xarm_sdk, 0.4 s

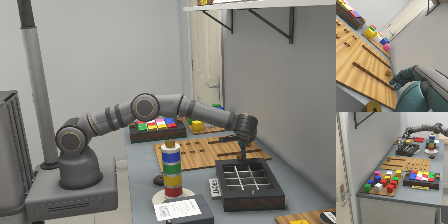R 641 1 990, 12 29 -95, 36 88 31, 64, tips 8 0 104, 18 77 105, 3 77 105. Base. Camera 223 -1111 1493, 13 95 -28, 99 -16 -7
arm.set_servo_cartesian([640.6, 1.0, 990.3, 162.0, 0.0, 157.8])
arm.set_gripper_position(676)
arm.move_thumb(7.8, 0.1, 103.7)
arm.move_index(17.9, 76.8, 105.5)
arm.move_middle(3.0, 76.7, 104.9)
base.move(0.0, 0.0, 0.0)

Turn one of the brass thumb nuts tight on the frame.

arm.set_servo_cartesian([621.5, 18.0, 990.6, 162.0, -0.1, 157.9])
arm.set_gripper_position(577)
arm.move_thumb(13.1, 0.0, 104.4)
arm.move_index(18.0, 77.0, 105.4)
arm.move_middle(3.0, 76.9, 105.0)
base.move(-0.1, -0.2, 0.0)
